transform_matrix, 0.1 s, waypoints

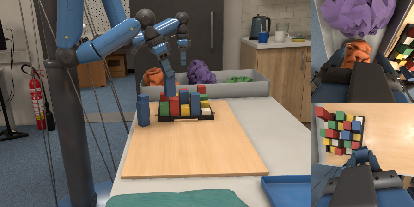R 372 -177 228, 33 9 -94, 29 -96 1, 37. L 454 282 185, 0 0 -100, 0 -100 0, 94. Base. Camera 382 -1309 480, -6 95 -32, 100 4 -6
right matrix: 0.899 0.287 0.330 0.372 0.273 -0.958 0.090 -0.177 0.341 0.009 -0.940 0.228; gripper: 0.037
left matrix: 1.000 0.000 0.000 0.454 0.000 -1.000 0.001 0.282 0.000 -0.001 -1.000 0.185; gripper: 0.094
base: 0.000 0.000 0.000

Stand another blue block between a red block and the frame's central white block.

right matrix: 0.932 0.124 0.340 0.383 0.117 -0.992 0.043 -0.100 0.343 0.000 -0.939 0.236; gripper: 0.028
left matrix: 1.000 0.000 0.000 0.454 0.000 -1.000 0.000 0.281 0.000 0.000 -1.000 0.185
